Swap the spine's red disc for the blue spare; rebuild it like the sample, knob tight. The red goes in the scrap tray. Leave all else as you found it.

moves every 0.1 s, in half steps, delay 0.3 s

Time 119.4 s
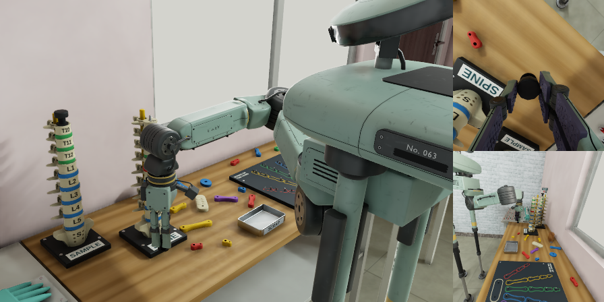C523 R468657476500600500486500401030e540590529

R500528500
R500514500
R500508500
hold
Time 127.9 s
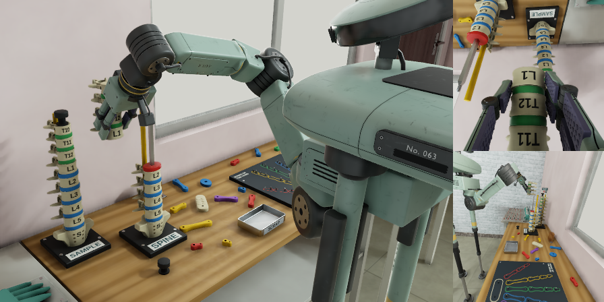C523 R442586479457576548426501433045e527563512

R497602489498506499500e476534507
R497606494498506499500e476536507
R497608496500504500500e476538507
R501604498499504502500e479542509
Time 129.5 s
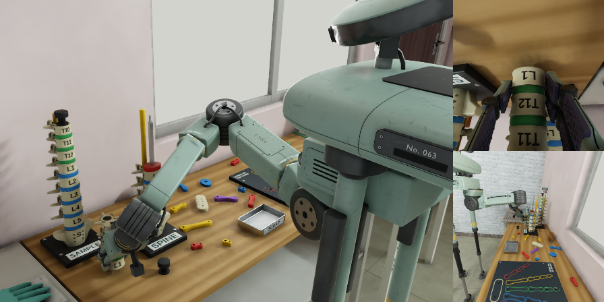C523 R438670473464577553417500444045e503595515

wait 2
R502500501
R500504500
R500508500
R500510500
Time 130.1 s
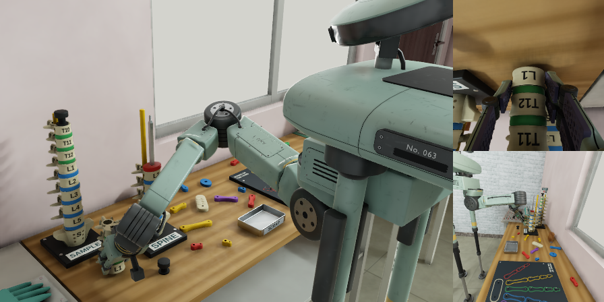C523 R439672473464577554417500444045e502596515

R500508500
R500506500
R500504500500502500500
hold
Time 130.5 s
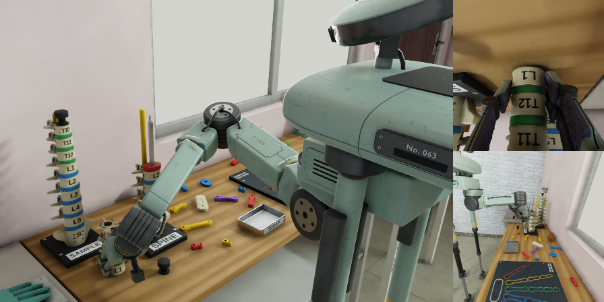C523 R439673473464577554417500444045e502597515

hold
R500500500500500500518
hold
hold
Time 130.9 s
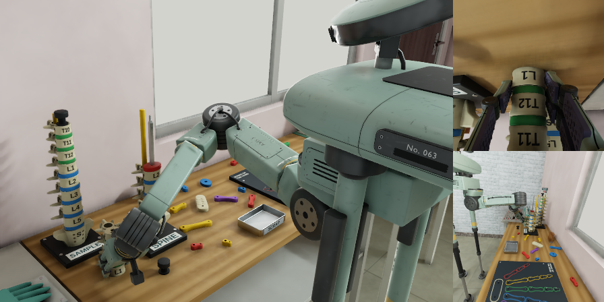C523 R439674473465576554416500445045e501598515

hold
hold
hold
R501500498
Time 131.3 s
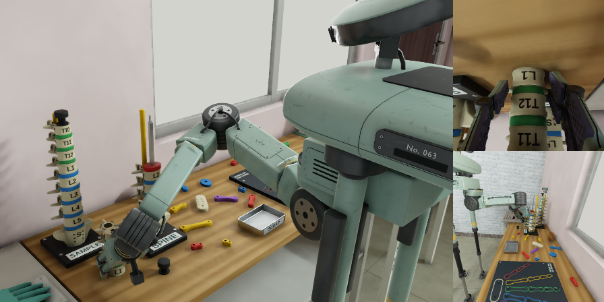C523 R439674473465576554416500445060e501598515

R507496490
R516490479
R526482460
R536474446
R542460452498496499500e491470484
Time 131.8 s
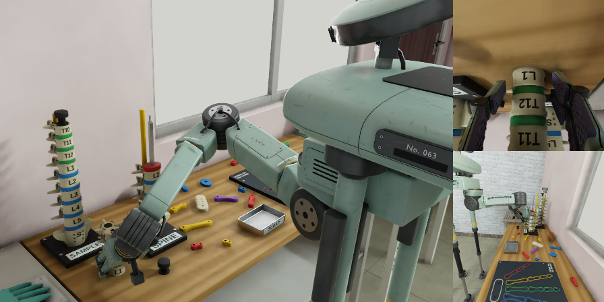C523 R439674472465577554416500445063e501598514

R543450471496494498500
R543434500496490495500
R542422523496486495500
R541414538494482494500
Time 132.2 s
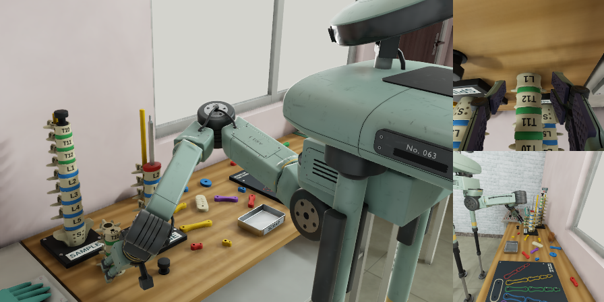C523 R446668463464577553417500444063e498594511

R539412541494482494500e619470553
R535416548494484494500e622486548
R532418558494488494500e623496541
R525426568491492495500e618510534
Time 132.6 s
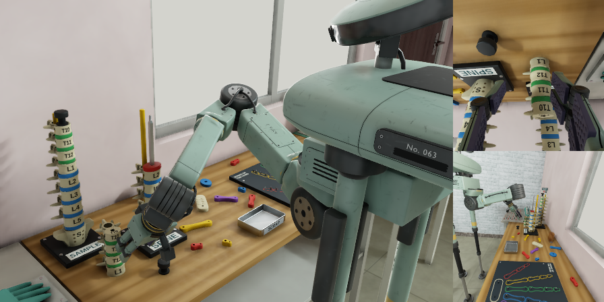C523 R455652466461580546423500436063e514584518

R517434577490496497500e610522527
R515438585490500497500e601524520
R512440588490500497500e585526514
R504448586492500498500e561526508
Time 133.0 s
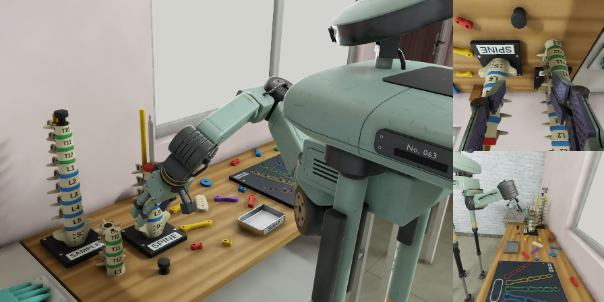C523 R462635477460583538430499429063e539583527

R494458583494500499500e546518504
R481476574e521512502
R472490560e504508502
R469502545e490508501
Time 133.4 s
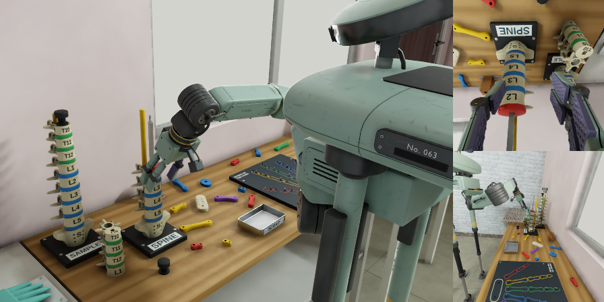C523 R464623495461587531431495428063e557589531

R474506531
R483506518
R491504509
hold
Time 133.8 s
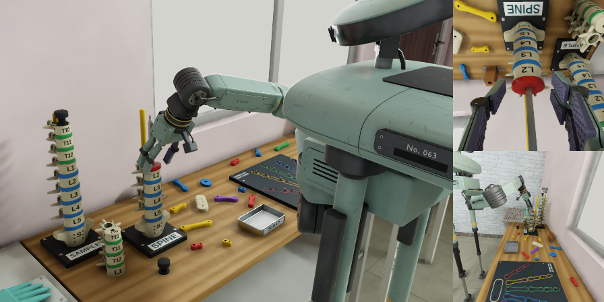C523 R459620508461587530431494428063e559592531

hold
hold
R500500500500500500474
hold
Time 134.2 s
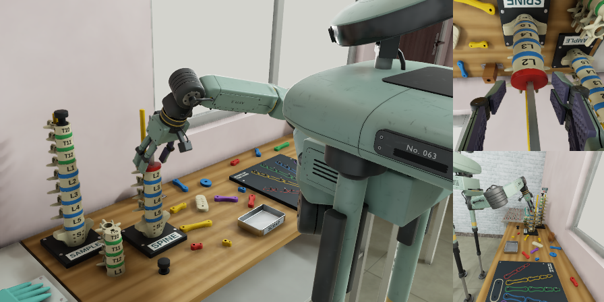C523 R457621510461587530430494428063e558592531

hold
hold
hold
hold
hold
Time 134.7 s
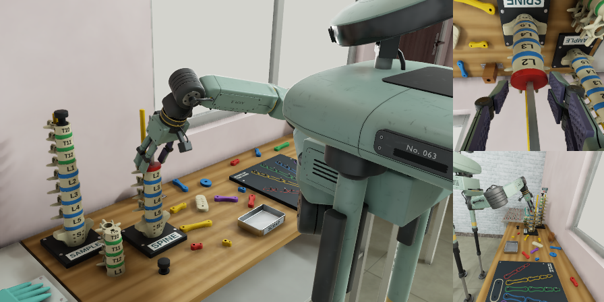C523 R457621510461587530430494428052e558592531

hold
hold
hold
R500494500
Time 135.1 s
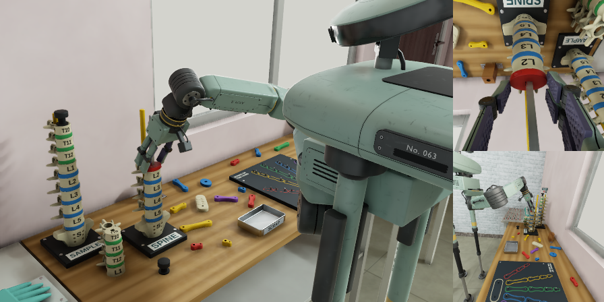C523 R457621510461587530431494428049e558592531

R500486500
R500466500
R500446500
R500430500
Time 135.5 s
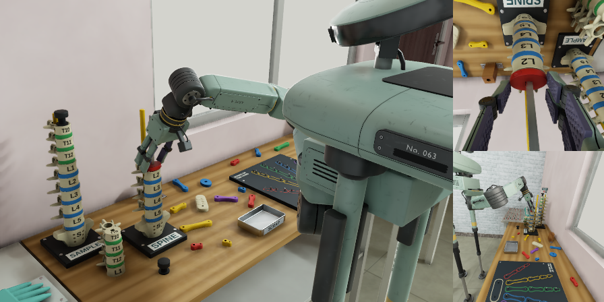C523 R457620510461587530430494428049e558592531

R500420500
R500412500
R500412500
R500416500
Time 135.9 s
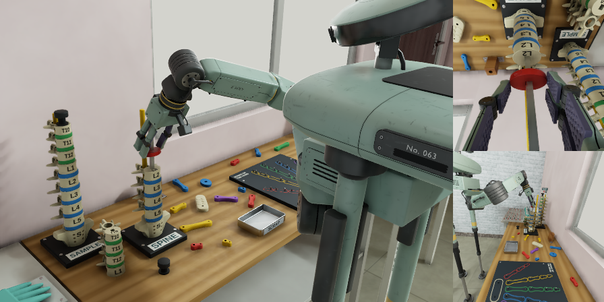C523 R457608510461587530430494428049e557587530

R502416501e483464484
R507422499
R517432498
R538458502
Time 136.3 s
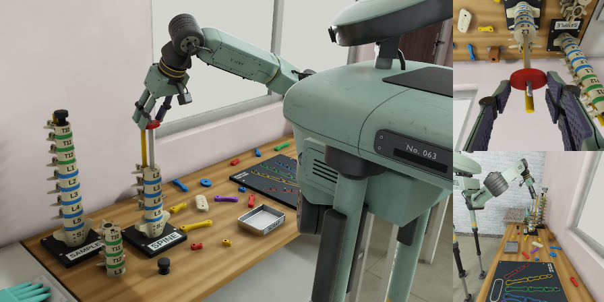C523 R457590510461587530431494428049e555577526

R558482511
R575508525
R586526535e590532505
R581546535e600534499
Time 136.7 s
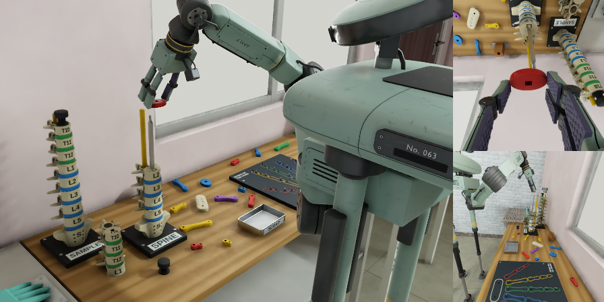C523 R463577510461587530431494428049e555572524

R577562530e599544497
R568574525e600542488
R566584522e597550484
R567584520
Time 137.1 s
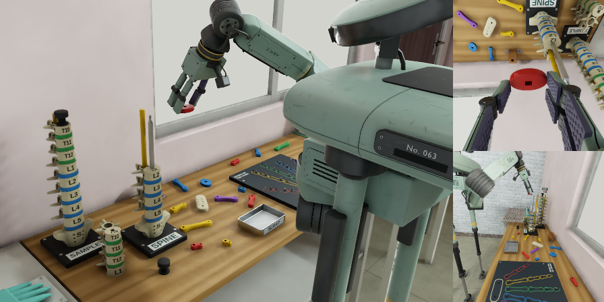C523 R480584517461587530431494428049e573578525

R566586522
R564584521
R567586520
R567584520
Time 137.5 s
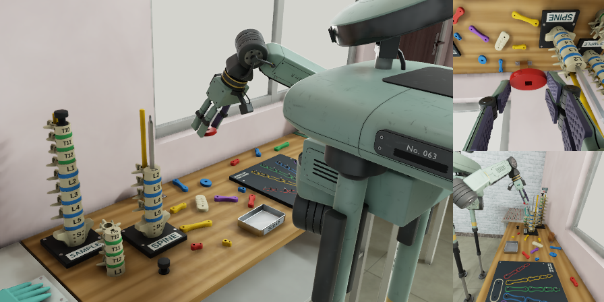C523 R494601521461587530431494428049e593590522

R564584521
R564582521
R565584519
R565584519
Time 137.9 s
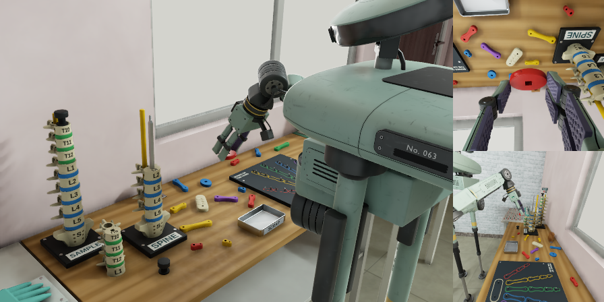C523 R508620526461587530431493428049e608609516

R565582519
R563584518
R557582517
R544580515
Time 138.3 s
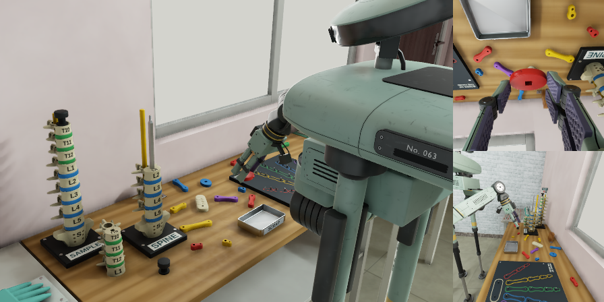C523 R521638530460587530431493428049e621629504

R533574511
R520554504
R511534501
R504516500
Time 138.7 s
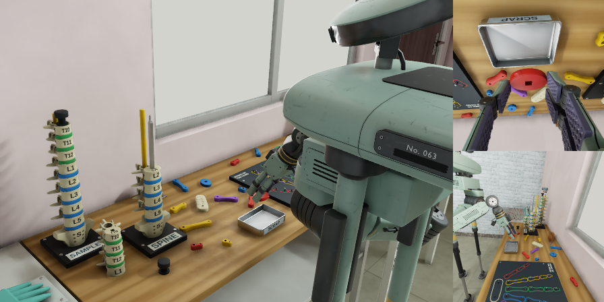C523 R532655533460587530431493428049e627647486

hold
R500500500
hold
R500502500
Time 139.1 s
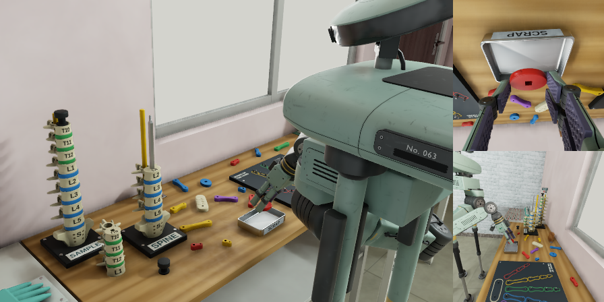C523 R534662534461587530431494428049e628653479

R501510503
R501520503
R501536503
R501546503e494532474
R502544501e491528475
R500536500e493522480
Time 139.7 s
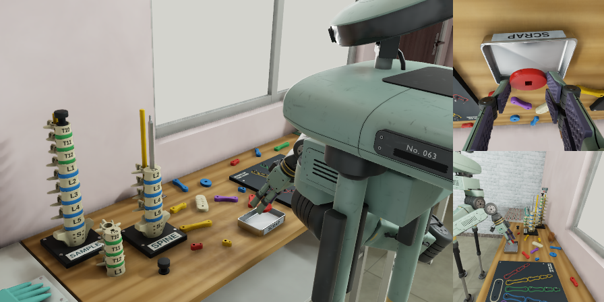C523 R535664534461587530431494428049e628654478

R500522500
R500512500
hold
hold
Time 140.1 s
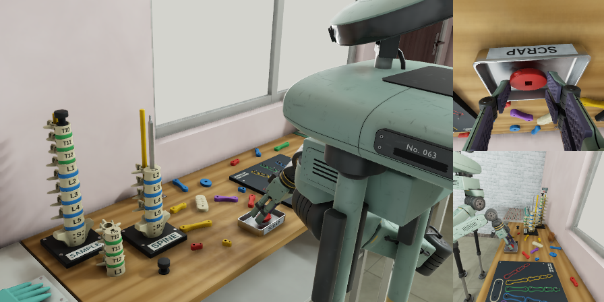C523 R535673534461587530431494428049e627660473

hold
R500500500500500500510
hold
hold
hold
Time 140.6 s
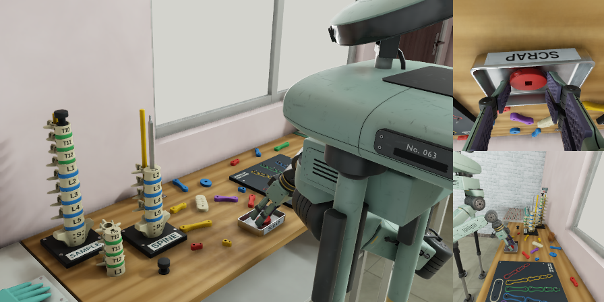C523 R535674534461587530431494428049e627661472

hold
hold
R500496500
R500486500
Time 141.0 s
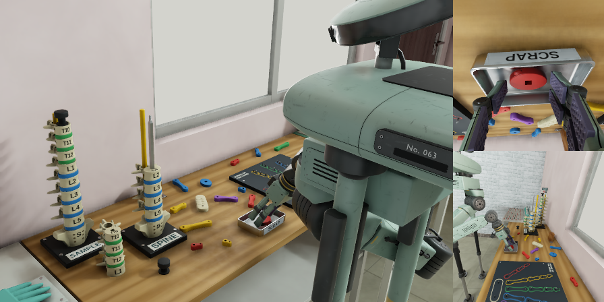C523 R535674534461587530431494428059e627661472

R499474502500502500500
R497462505500504500500
R493460510500510500500
R486466517500518500500
R480476525500526500500
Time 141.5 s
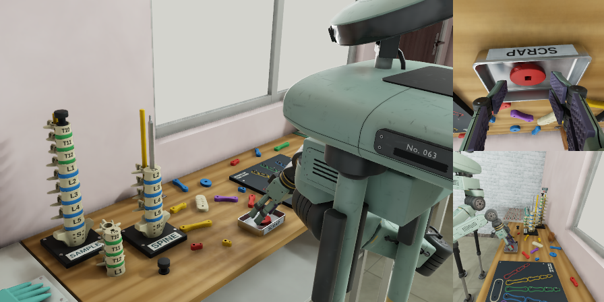C523 R535672535461587530430494429059e627659474

R478488533500532500500
R474498536500536500500e467492557
R474500536500538500500
R471500537500538500500
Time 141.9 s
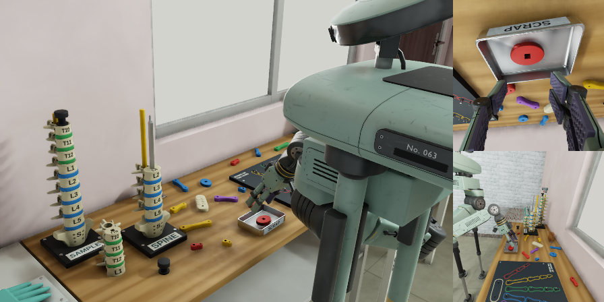C523 R533665537464587534424494436059e626653484

R473500538500538500500
R473500538502538501500e470456559
R474500536502538501500e478430558
R474500536500538500500e470430559
